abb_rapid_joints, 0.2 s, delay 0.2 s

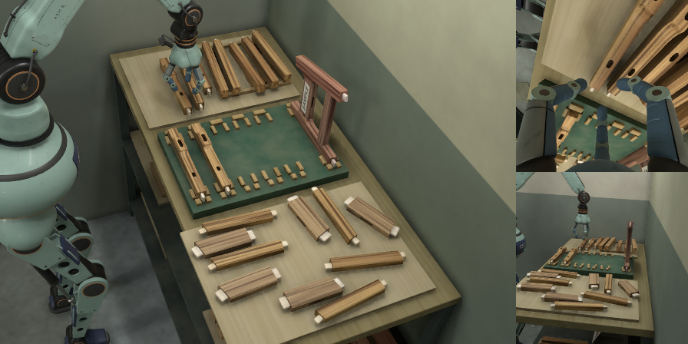R joints -13 31 109 -3 35 14, 451 105 103, -1 -1 -100, 100 2 -1, 51, tips 0 -33 146, 29 16 146, -29 17 147. Torso joints 308. Base. Camera -10 -1339 1315, 31 62 -72, 92 -39 7
MoveAbsJ [-13.0,30.8,109.3,-2.5,35.3,14.0], vmax, fine, tool0;
g_MoveTo 51.1;
Set_thumb [0.0,-33.4,146.3];
Set_index [29.3,16.3,146.3];
Set_middle [-29.0,17.1,146.7];
Set_torso [307.9];
Set_base [0.0,0.0,0.0];

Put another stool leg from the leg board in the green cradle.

MoveAbsJ [-22.9,35.7,103.2,-3.9,36.1,25.7], vmax, fine, tool0;
g_MoveTo 51.0;
Set_thumb [0.0,-33.8,146.3];
Set_index [29.5,16.3,146.3];
Set_middle [-28.6,17.0,146.4];
Set_base [-0.2,0.0,0.0];
